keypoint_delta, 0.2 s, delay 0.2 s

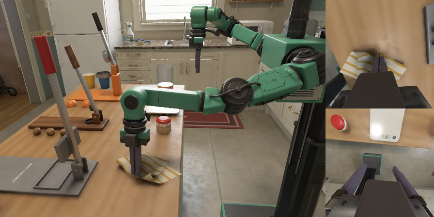R 153 266 1054, 0 100 0, 10 0 99, 80. L -95 469 583, -4 99 -13, -97 0 25, 2. Camera 485, -1 41 91, 100 2 0

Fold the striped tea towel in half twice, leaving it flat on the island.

R500500500 L500501499497499502506499500
